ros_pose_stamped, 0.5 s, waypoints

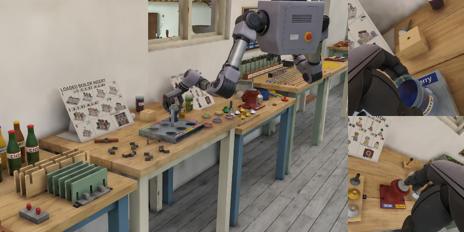R 496 -330 317, 6 0 -100, 100 0 6, 96, tips 15 -12 123, 26 105 124, 5 106 125, -16 106 122, -40 102 103. L 358 465 100, -2 0 -100, -70 -71 2, 47, tips 16 -15 125, 23 -77 125, 5 -77 125, -12 -43 56, -28 -40 51. Base. Camera -1675 1444 709, 87 -42 -28, -43 -90 2
right_pose: {position: {x: 0.4956, y: -0.3297, z: 0.3169}, orientation: {x: 0.707, y: 0.707, z: 0.023, w: 0.022}}
right_gripper: {position: 0.0960}
right_thumb: {thumb_x: 0.0150, thumb_y: -0.0121, thumb_z: 0.1231}
right_index: {index_x: 0.0259, index_y: 0.1054, index_z: 0.1244}
right_middle: {middle_x: 0.0050, middle_y: 0.1063, middle_z: 0.1253}
right_ring: {ring_x: -0.0161, ring_y: 0.1062, ring_z: 0.1217}
right_little: {little_x: -0.0397, little_y: 0.1020, little_z: 0.1032}
left_pose: {position: {x: 0.3585, y: 0.4652, z: 0.0995}, orientation: {x: 0.925, y: -0.379, z: -0.008, w: 0.005}}
left_gripper: {position: 0.0470}
left_thumb: {thumb_x: 0.0164, thumb_y: -0.0148, thumb_z: 0.1246}
left_index: {index_x: 0.0232, index_y: -0.0767, index_z: 0.1252}
left_middle: {middle_x: 0.0050, middle_y: -0.0770, middle_z: 0.1249}
left_ring: {ring_x: -0.0118, ring_y: -0.0427, ring_z: 0.0559}
left_little: {little_x: -0.0277, little_y: -0.0398, little_z: 0.0507}
base: {forward: 0.0000, left: 0.0000, turn_left: 0.000}

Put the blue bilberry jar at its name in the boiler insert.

right_pose: {position: {x: 0.4967, y: -0.3297, z: 0.3168}, orientation: {x: 0.707, y: 0.707, z: 0.023, w: 0.022}}
right_thumb: {thumb_x: 0.0150, thumb_y: -0.0120, thumb_z: 0.1231}
left_pose: {position: {x: 0.3590, y: 0.4658, z: 0.0968}, orientation: {x: 0.925, y: -0.379, z: -0.008, w: 0.005}}
left_gripper: {position: 0.0324}
left_thumb: {thumb_x: 0.0201, thumb_y: -0.0339, thumb_z: 0.1217}
left_index: {index_x: 0.0222, index_y: -0.0679, index_z: 0.1243}
left_middle: {middle_x: 0.0050, middle_y: -0.0675, middle_z: 0.1229}
left_ring: {ring_x: -0.0116, ring_y: -0.0426, ring_z: 0.0559}
left_little: {little_x: -0.0274, little_y: -0.0398, little_z: 0.0507}
base: {forward: 0.0001, left: 0.0000, turn_left: 0.000}
